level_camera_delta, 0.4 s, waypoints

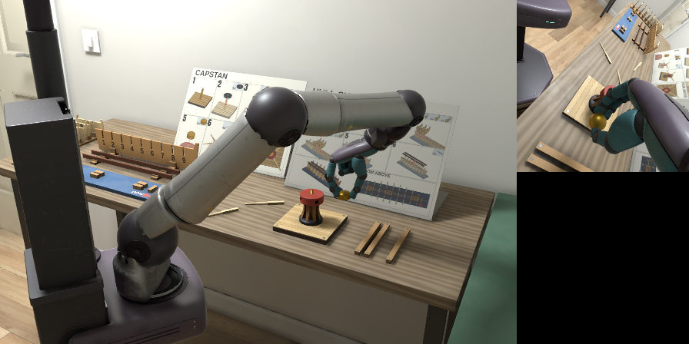R 194 514 1073, 0 100 0, -90 0 45, 20, tips 15 29 124, 24 64 125, 6 63 125, -10 43 56, -22 42 50. Base. Camera 1439, 0 40 92, 100 1 0

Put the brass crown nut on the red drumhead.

R435499563500462500485t501513496i499493498m500495498r500500500l501500500
